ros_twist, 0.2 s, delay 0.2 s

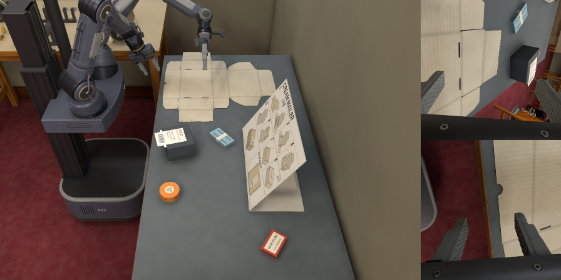R 324 55 871, 38 -1 -93, 93 -1 38, 56. L 574 37 922, 0 -82 -57, -1 -57 82, 110. Base. Camera 580 -1431 1873, 1 71 -70, 100 -1 0

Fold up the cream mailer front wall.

right_twist: {linear: {x: 0.030, y: -0.014, z: -0.143}, angular: {x: 0.03, y: -0.01, z: 0.03}}
right_gripper: {position: 0.056}
left_twist: {linear: {x: 0.027, y: -0.006, z: -0.154}, angular: {x: 0.00, y: 0.01, z: 0.02}}
left_gripper: {position: 0.110}
cmd_vel: {linear: {x: 0.000, y: 0.000}, angular: {z: 0.00}}
